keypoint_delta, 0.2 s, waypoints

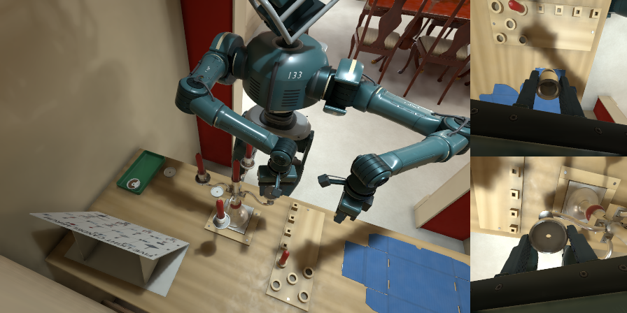R 131 719 450, -3 100 2, -100 -3 -5, 55. L 313 659 340, 0 100 0, 50 0 87, 30. Base. Camera 961, 1 77 64, 100 -1 0

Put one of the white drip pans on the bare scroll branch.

R500501495493500500507500501 L500499500495501493504501508 B500500500
